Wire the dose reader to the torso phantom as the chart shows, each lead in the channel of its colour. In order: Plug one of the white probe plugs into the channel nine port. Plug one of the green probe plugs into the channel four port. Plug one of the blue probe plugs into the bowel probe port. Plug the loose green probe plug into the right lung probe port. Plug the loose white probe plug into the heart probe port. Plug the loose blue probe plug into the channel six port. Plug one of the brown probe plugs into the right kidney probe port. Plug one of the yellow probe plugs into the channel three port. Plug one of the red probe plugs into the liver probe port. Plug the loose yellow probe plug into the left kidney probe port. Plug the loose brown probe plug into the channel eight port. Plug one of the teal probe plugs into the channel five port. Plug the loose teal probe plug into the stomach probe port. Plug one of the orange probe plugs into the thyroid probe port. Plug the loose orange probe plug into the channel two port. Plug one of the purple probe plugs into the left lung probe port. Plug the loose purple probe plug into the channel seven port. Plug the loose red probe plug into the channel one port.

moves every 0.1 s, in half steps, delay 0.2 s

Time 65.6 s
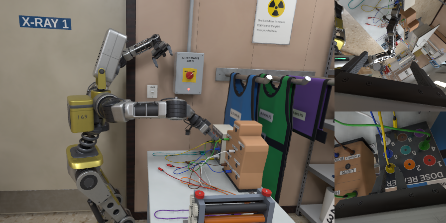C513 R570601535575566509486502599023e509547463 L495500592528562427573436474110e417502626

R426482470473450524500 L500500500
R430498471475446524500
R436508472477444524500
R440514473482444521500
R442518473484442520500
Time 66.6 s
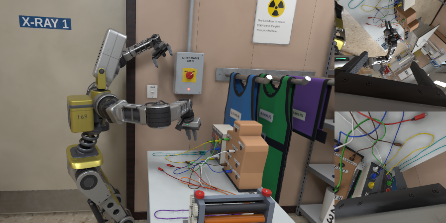C513 R535602519521592534407509535023e492550436 L495500592528562427573436474110e417502627

R449530477504438511500
R448532474508438512500
R448534474510440512500
R446538474514440511500
R444542474519440509500
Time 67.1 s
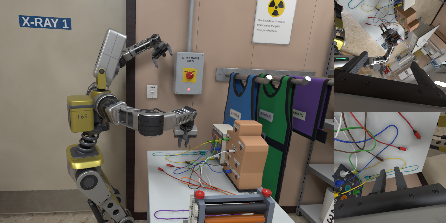C513 R522610513492591541401499483023e487554431 L495500592528562427573436474110e417502627

R440550471521442508500
R432560469521448508500
R436566472517460507500
R450562483510478502500
R469550490
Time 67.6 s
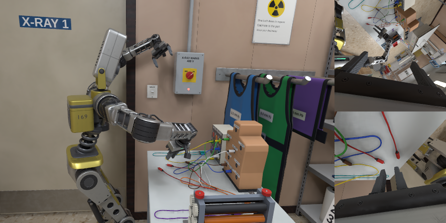C513 R504625505460580544425499434023e482559427 L495500592528562427573436474110e417502627

R487526496
R498506500
hold
hold
R487502514
R477506526500502502500
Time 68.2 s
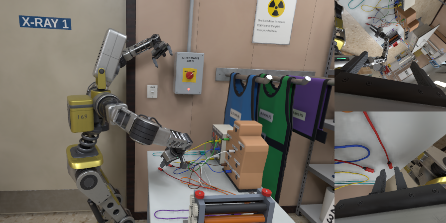C513 R500632503459580544427500432023e481560427 L495500592528562427573436474110e417502627

R482518521
R492528509
R498530502
R500526500
R500516500
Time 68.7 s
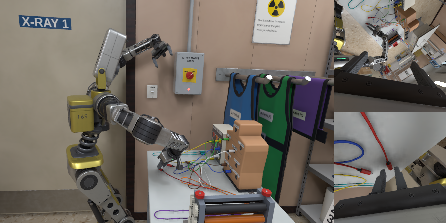C513 R496637507459580544426499432023e485560429 L495500592528562427573436474110e417502627

R500506500500500500478
hold
hold
hold
R502496500498500498500
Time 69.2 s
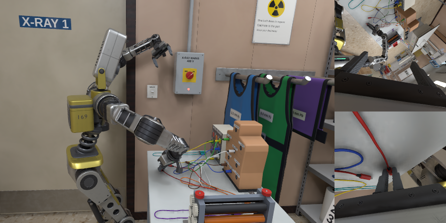C513 R496640507459580544426499432012e485560430 L495500592528562427573436474110e417502627

R507476505491506496500
R516452513483514495500
R534442514469526490500
R553442512460536487500
R561450511458540482500
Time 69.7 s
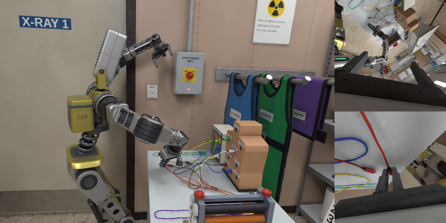C513 R500631509467587537419495441012e485559430 L495500592528562427573436474110e417502627

R563460509459542478500
R564468507462544477500
R562474507466546476500e544468551
R560478507469546472500
R560480505469546468500
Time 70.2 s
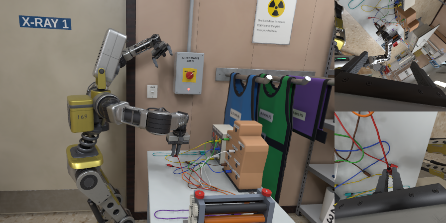C513 R517620512496599509402498480012e496553440 L495500592528562427573436474110e417502626

R558484504472544466500
R558484502476544465500
R561486501479544462500
R561488501481542458500
R559492499482540456500
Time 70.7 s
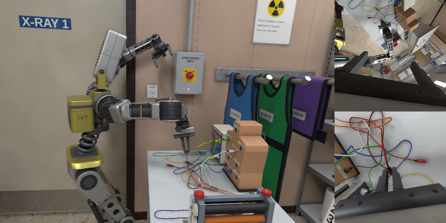C513 R534615513526594480406530518012e506546456 L495500592528562427573436474110e417503626

R562492495484538454500
R563494491489536451500
R565496489491534450500
R566498484491532448500
R569500478492530446500e513514551
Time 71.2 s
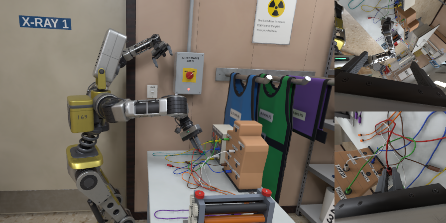C513 R551614511551572454440569541012e512546471 L495500592528562427573436474110e417503626

R572504470494526444500
R574508463496522446500
R564512459497516459500
R553514463499510473500
R530510479501504486500
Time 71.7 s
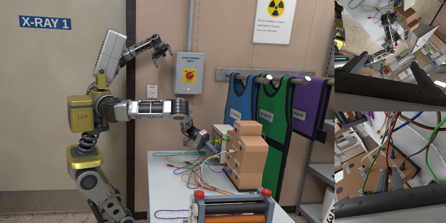C513 R570615503566540437489588545012e514553481 L495500592528562427573436474110e417502626

hold
hold
hold
R507500497500502502500
R513500496
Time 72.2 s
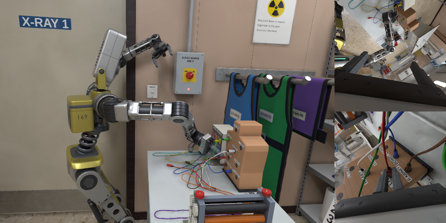C513 R574616500568536436496589546012e514555481 L495500592528562427573436474110e417502626

R516500499500502500500
R518500501
R520500504
R526498503
R528498503
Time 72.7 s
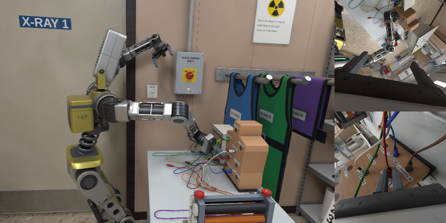C513 R578616500566537434496589545012e514556483 L494500592528562427572436474110e417502626

hold
R508500499
R496500497
R494500499
hold
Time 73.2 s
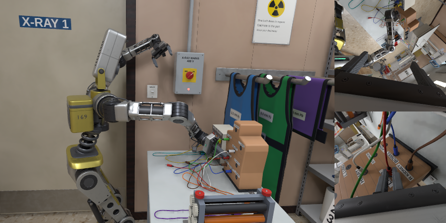C513 R579616500566537434496589545012e515556483 L495500592528562427573436474110e417502626

hold
R496500499500500502511
hold
hold
hold
R492488509503500496500
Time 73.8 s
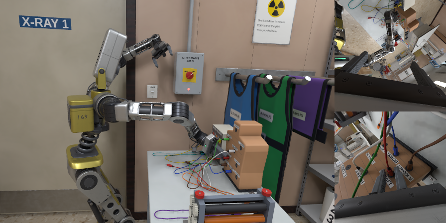C513 R578616500566537435495589545023e514556483 L495500592528562427573436474110e417502626

R479466525509502494500
R465448545520502491500
R452438562533502486500
R440442574542504481500
R432454583549508478500e498478510
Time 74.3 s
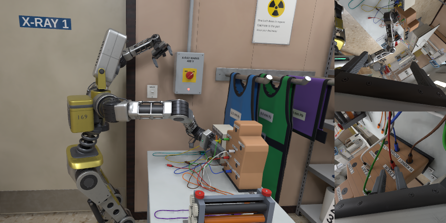C513 R573608507568540439500583555023e514550481 L495500592528562427573436474110e417502626

R431474589553510479500e501488527
R431494591556510482500e501490539
R437520592556510484500e502504545
R448544594556512484500e503524549
R473568582555514488500e503532553
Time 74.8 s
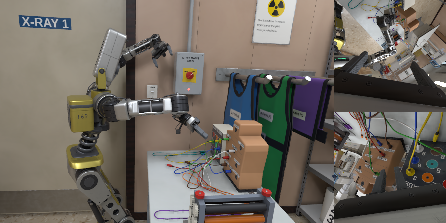C513 R554600531573553457518546587023e514547488 L495500592528562427573436474110e417503626

R507588564550512491500e502538535
R540594538538510495500
R567592510523506498500
R577576492513502498500
R566556482
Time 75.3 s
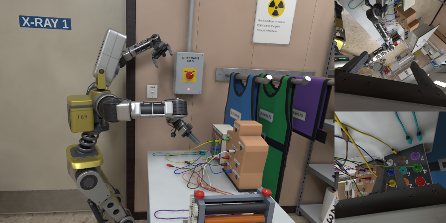C513 R554621548574561473531504595023e514559497 L495500592528562427573436474110e417502626

R544532484
R520512491
R507502497
hold
hold
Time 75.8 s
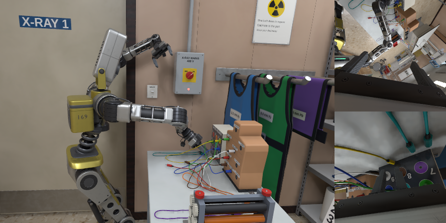C513 R566632546574562475531500595023e514564496 L495500592528562427573436474110e417502626

hold
R516502499500476500500
R529504497500458500500
R521516496500468498500
R508528499500486498500
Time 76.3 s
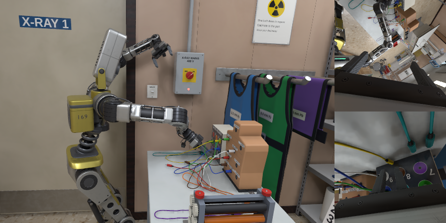C513 R570632545577562487516500599023e515563490 L495500592528562427573436474110e417502627

R502532502500494500500
R500526502e499508506
R500516498e500502510
R502506500500500500478e500500502
hold
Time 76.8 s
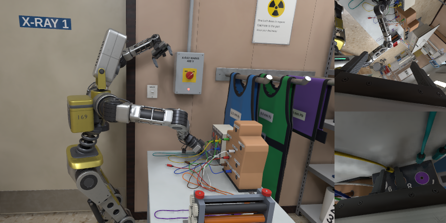C513 R571639545579561493509500600023e514566490 L495500592528562427573436474110e417502626

hold
hold
R495498503
R480490523
R460478543
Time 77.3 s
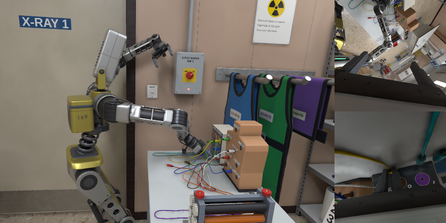C513 R570639545579561493509500600012e514566490 L495500592528562427573436474110e418503626

R434466549
R415458545
R405450517e501472508
R407446487500502500500e502464488 Le498498502
R424448450e506468458
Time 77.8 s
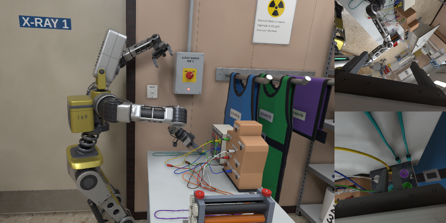C513 R551629555579561493509500600012e514562495 L495500592528562427573436474110e417502627

R441454422e500470431
R461458403e495470406
R475466390e485474392 Le500502498
R492470385494496501500e473474381
R503476385488490500500
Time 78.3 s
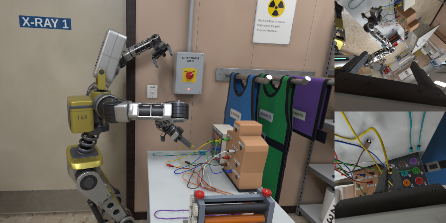C513 R537617534579561493509500600012e513554475 L495500592528562427573437474110e418503626

R512486386478480500500
R522490388469472501500e417526355
R530494390476478500500e399542362
R538498391488488500500e393538385
R550504395
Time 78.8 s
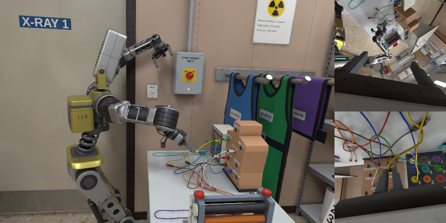C513 R541613503580560495491519598012e494556438 L495500592528562427573436474110e417503626

R559512399
R568522407
R574530418
R584542440
R588550461
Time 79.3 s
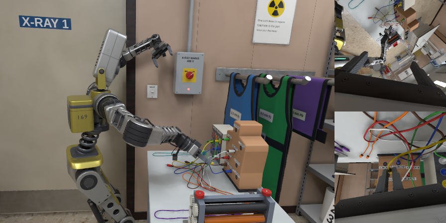C513 R558617477580560496489520597012e475561423 L495500592528562427573436474110e417502626

R580548486
R562540507
R534522512
R511508508
hold
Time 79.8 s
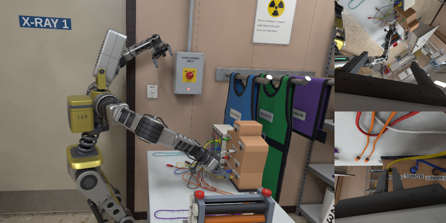C513 R576628473580560496489521597012e487560431 L495500592528562427573436474110e417502626

hold
R506500501
R512500502
R516500503
R518500503
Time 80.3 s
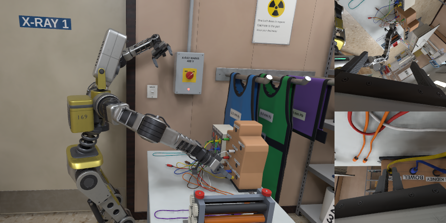C513 R578628474580560496489520597012e488560432 L495500592528562427573436474110e417502626

R520498502
R526498503
R526498503
hold
R508498501
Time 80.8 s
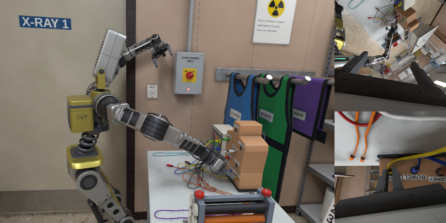C513 R581628474579562496489521597012e491559434 L494500592528562427572436474110e417502626

R496500499
R494500499
hold
hold
hold
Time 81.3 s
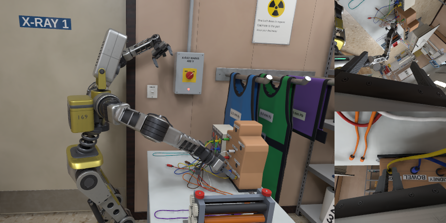C513 R581628474580560496489521597012e490560434 L495500592528562427573436474110e417502626

R496498501500500500511
hold
hold
hold
R496498499
R478480500503500505500
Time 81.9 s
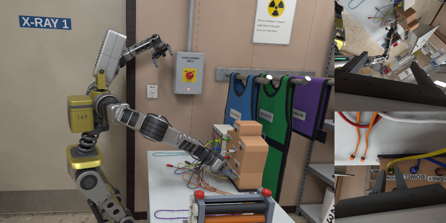C513 R580628474580560496489521597023e490560433 L495500592528562427573436474110e417502626

R455458500508504510500
R428444503515508517500
R409438510524512527500
R399438518528516534500
R399438528530518538500
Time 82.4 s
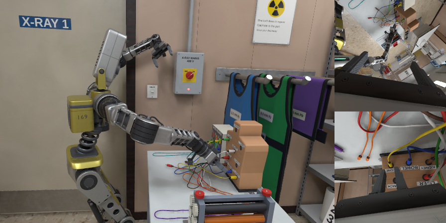C513 R565616475571570499493508599023e478560425 L495500592528562427573436474110e417502626

R401440541529520544500
R407444554528524546500
R418450571526528547500
R430458585523528551500
R451474601521530551500
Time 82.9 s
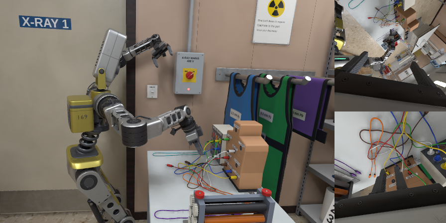C513 R540600487540591509516483597023e476559424 L495500592528562427573436474110e417502626

R469492612517530550500
R489520614513530549500e588460585
R503546606510528548500
R512568590506526544500
R513590572505524540500
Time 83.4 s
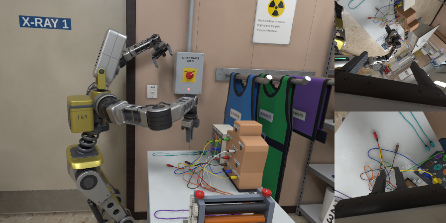C513 R533602516499598518550485585023e498550443 L495500592528562427573436474110e417502626

R510604548504522533500
R505610529501518527500
R501596514501510516500
R499572504
R500540500
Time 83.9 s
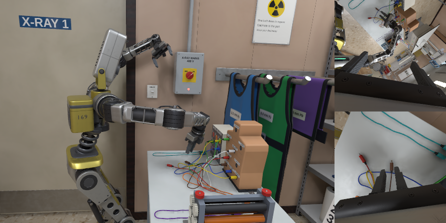C513 R534628529474594522566501575023e509558459 L495500592528562427573436474110e417502626

R500514498
hold
hold
hold
hold
R498516502500498500500
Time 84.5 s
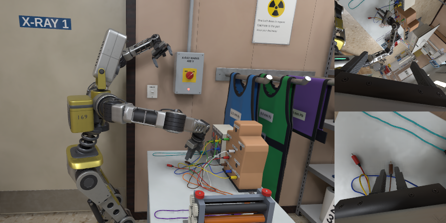C513 R534633529474594522566501575023e509560460 L495500592528562427573436474110e417502626

R497530504
R497534504500498498500
R498528502
R498516500
R500508500500500500478
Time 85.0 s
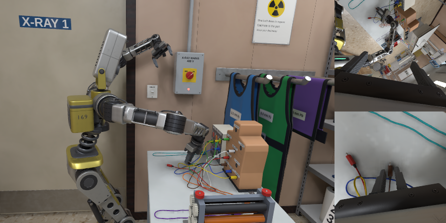C513 R534639529474594522565500576023e509562461 L495500592528562427573436474110e417502626

hold
hold
hold
R500496500500498500500
R492476501503488496500
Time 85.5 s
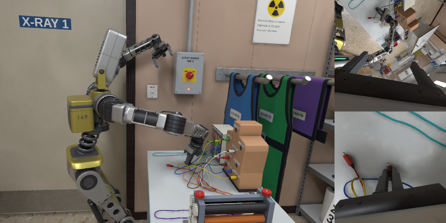C513 R534640529474594522565500576012e509563461 L495500592528562427573436474110e417502626

R483454503504476491500
R478442500505460483500
R476438498508446479500e489468480
R474440497508440479500
R476446496506440481500
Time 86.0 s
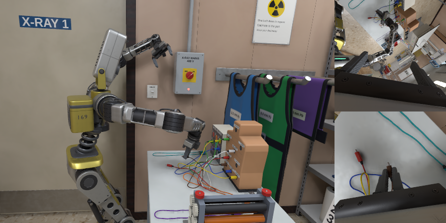C513 R529628529480596520540490591012e507558457 L495500592528562427573436474110e417502626

R479450494504440480500
R478450496504440480500
R478454496501440482500
R478456496501440482500
R480456496499438482500
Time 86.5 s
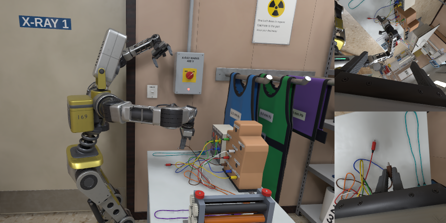C513 R523614528488598514481484597012e505553453 L495500592528562427573436474110e417502626

R480456496499438484500
R480458498497438485500e498478502
R479460502497438485500
R482464509494438487500
R487468514494438487500
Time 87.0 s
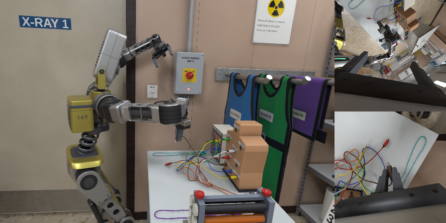C513 R518603527498600508428493570012e504548452 L495500592528562427573436474110e417503626

R498480522494438487500
R507496530492438486500
R517510531490438488500e518492544
R523518531490438490500e517496542
R526524527490440490500e514500535
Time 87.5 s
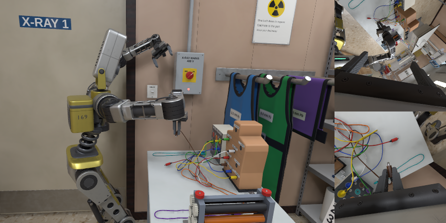C513 R518599533507600502402507517012e508545460 L495500592528562427573437474110e417502626

R526526523488440490500e512502533
R529526521486438489500
R527524521487442492500
R518516513492464497500
hold
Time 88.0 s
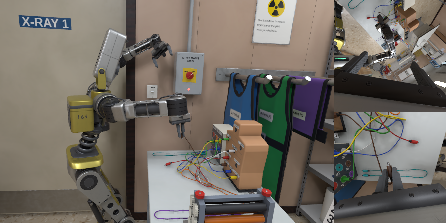C513 R525606540516599497409513460012e511546470 L495500592528562427573436474110e417502626

hold
hold
R513512508492474497500
R528524515485448493500
R535530519481440492500
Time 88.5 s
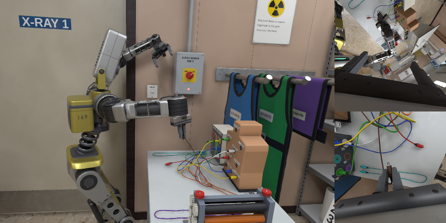C513 R527608541518598496415513448012e512547472 L495500592528562427573436474110e417502626

R536528517479440494500
R538528517478440496500
R542530516478440496500e505504538
R544532514478440496500e504502535
R548532513476440498500
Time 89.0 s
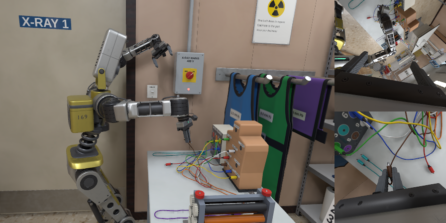C513 R537616546527596489458502409012e514549482 L495500592528562427573436474110e417502626

R555532512474440497500
R561534511476444498500
R578540506482460499500
R593542503490478500500
R587536500496490499500
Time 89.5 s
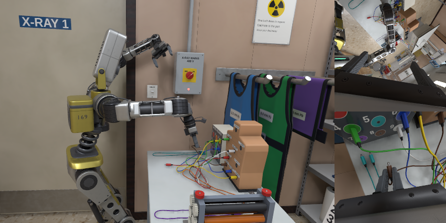C513 R554626549535592484506481402012e514553492 L495500592528562427573436474110e417503626

R570524496
R539512497
R513504498
hold
hold
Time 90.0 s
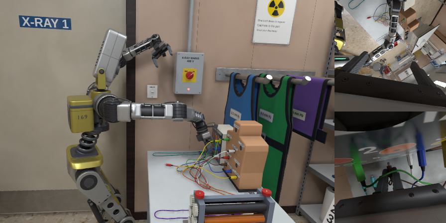C513 R569632549536592484511479403012e514559498 L495500592528562427573436474110e417503626

R503500496500498488500
R505502497502496476500
R504502499503496482500
R506502501
R512500502
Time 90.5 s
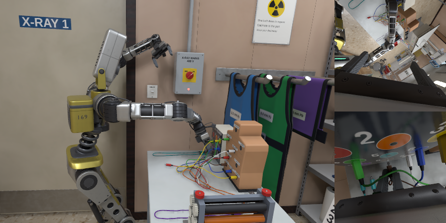C513 R570632548547587486511479403012e515558495 L495500592528562427573436474110e417503626

R516500503
R522500502
R528498501
R528498501
hold
